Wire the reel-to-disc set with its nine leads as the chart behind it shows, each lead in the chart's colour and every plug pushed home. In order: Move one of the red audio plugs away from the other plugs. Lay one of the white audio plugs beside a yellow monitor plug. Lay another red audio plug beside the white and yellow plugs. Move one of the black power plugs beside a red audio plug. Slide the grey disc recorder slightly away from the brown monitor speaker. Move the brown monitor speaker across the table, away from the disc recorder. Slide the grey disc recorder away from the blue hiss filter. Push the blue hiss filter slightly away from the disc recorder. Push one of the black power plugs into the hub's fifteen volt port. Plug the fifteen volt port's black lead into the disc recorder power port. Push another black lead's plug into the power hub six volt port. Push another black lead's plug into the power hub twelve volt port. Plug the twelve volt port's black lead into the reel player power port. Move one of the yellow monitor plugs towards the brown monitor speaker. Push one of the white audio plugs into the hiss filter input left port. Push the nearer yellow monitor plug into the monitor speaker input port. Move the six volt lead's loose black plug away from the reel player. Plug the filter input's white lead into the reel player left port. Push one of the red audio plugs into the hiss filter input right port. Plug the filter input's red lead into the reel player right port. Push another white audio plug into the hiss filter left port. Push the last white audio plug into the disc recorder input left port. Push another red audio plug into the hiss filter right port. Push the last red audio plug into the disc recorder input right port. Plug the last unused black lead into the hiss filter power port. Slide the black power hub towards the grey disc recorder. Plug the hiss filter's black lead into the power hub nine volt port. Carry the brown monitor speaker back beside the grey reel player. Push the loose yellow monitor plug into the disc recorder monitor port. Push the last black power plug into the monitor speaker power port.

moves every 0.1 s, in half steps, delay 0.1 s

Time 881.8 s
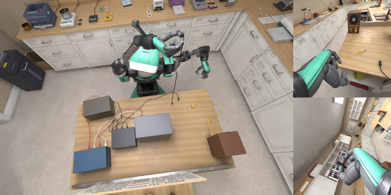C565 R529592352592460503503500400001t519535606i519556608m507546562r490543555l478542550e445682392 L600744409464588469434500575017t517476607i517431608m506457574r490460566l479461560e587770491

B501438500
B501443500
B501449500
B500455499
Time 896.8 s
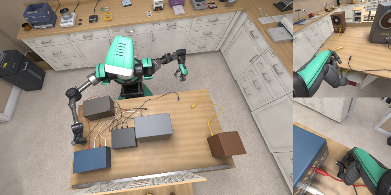C565 R362772276532591474406529483002t518534606i519556608m507546563r490544556l478542551e335739368 L557744404464588469434500575017t517476607i517431608m506457574r490460566l479461560e541770485

L487490490498500501500
L473480479
L455466463496498502500
L441454450493498503500e541468473
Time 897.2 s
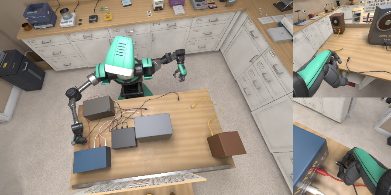C565 R362772276532591474406529483002t518534606i519556608m507546563r490544556l478542551e335739368 L554741401464588468434500575017t517476607i517431608m506457574r490460566l479461560e542768484

Re500494500 L430448441491498504500e550458460
L428446440491498504500e553450453
L427446438491498504500e552442444
R499502503502500499500 L427450438491498504500e552440434
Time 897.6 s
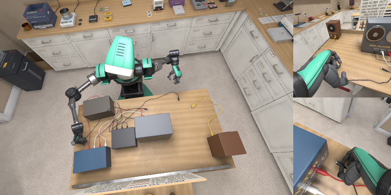C565 R362772276532591474406529483002t518534606i519556608m507546563r490544556l478542551e335738368 L537728387462584462433504574017t517476607i517431608m506457574r490460566l479461560e555756474

L424458437492500501500e549440422
L422468436492502501500e543446414
L418478433492502501500e538450403
R500498500 L417486431492504501500e530454393
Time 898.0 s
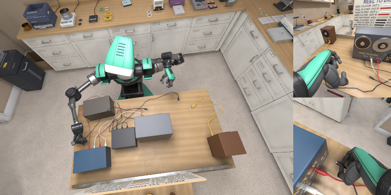C565 R362773276533591475406529484002t518534606i519556608m507546563r490544556l478542551e335739368 L523722374462582458433506574017t517476607i517431608m506457574r490460566l479461560e563747461

L416488432491506500500
L416490432491506500500
L416488432491504500500
L415488430493504499500
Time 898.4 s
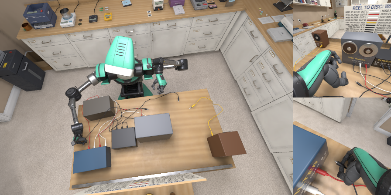C565 R362772276532591475406529484002t518534606i519556608m507546563r490544556l478542551e335739368 L503719357460580455436511576017t517476607i517431608m506457574r490460566l479461560e567736429

L415488430491506500500
L415490430492506501500e460470389
L416490432492506501500e456470404
L414488433491506500500e449472409
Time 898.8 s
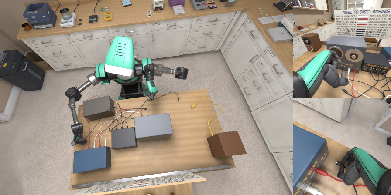C565 R362772276532591475406529484002t518534606i519556608m507546563r490544556l478542551e335739368 L487717344459579454439514578017t517476607i517431608m506457574r490460566l479461560e562731409

L414488433491506500500e441474415
L416490432494504501500e439478422
L417488430494504501500e436480430
L415486430492506501500e437480440
